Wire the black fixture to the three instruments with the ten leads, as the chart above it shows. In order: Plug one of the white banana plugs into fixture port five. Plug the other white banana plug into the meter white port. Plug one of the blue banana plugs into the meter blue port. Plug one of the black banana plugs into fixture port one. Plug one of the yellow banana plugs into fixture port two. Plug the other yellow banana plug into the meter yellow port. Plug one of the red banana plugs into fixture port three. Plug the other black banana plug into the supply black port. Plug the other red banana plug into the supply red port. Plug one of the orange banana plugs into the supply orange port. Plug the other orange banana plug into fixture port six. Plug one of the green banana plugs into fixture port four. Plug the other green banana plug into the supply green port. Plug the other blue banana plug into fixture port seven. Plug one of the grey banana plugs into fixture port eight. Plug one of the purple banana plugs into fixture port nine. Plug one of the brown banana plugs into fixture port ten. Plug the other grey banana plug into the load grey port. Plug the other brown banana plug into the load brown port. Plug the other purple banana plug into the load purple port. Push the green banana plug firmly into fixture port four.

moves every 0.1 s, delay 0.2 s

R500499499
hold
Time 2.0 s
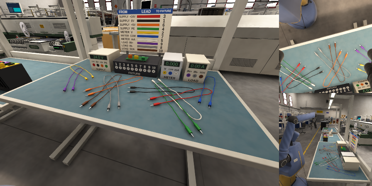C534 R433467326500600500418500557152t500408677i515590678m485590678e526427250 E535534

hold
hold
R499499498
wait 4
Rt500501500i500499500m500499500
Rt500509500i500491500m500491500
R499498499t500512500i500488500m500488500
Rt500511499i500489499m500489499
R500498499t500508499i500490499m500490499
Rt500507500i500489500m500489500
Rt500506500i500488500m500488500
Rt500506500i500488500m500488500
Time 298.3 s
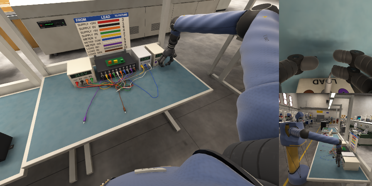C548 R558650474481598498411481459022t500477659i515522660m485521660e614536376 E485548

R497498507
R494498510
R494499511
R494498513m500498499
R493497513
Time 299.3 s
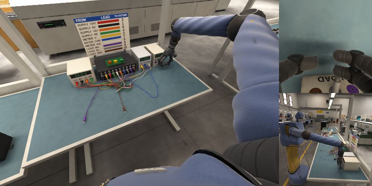C548 R556651480478598497412479457024t500477659i515522660m485524661e608538380 E485548

hold
hold
hold
R500489499
R499481494500500500500
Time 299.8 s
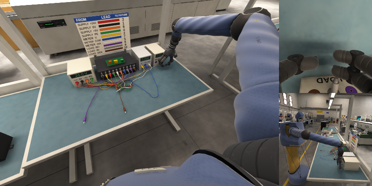C548 R557650478479598497412479458022t500477659i515522660m485522660e610537378 E485548

R491475483500495500500
R482475470500489499500m500499500
R473483460500482499500m500502501
R468491455500477499500m500503501e501487497
R465497454500473498500
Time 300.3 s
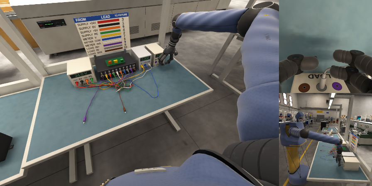C548 R551641467480598495419481444021t500477659i515522660m485519659e616530374 E485548

R465498454500471498500
R465499454500468499500
R465499454501466499500
R465498453502464499500e485486504
R465498453502463499500e482485505
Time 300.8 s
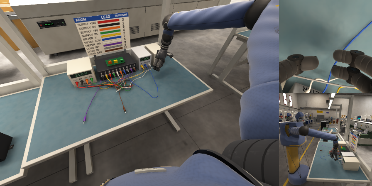C548 R535640446487599489454484412022t500477659i515522660m485521660e613523374 E485548

R465497454501462500500e479486506
R465499454501461500500e478487506
R465498455502461501500e478487505
R465498454502460501500e478487505
R466498453501461501500e476488506
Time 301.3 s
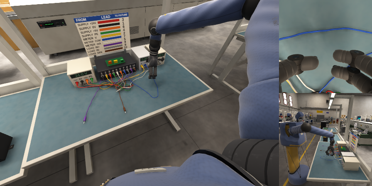C548 R516640422497599488522489403022t500477659i515522660m485521660e604514376 E485548

R465498454501461502500e475490506
R465499454501461502500e475490505
R466499454501463502500e473490505
R466498454500464503500e472491505
R465498454500465503500e471492505
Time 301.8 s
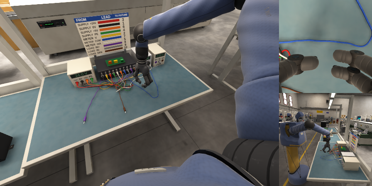C548 R498641398502600492581494442022t500477659i515522660m485521660e589506379 E485548

R466498454500468503500e469493504
R466499454500470502500
R466502455500472502500
R468508457499475502500
R474517466499480502500
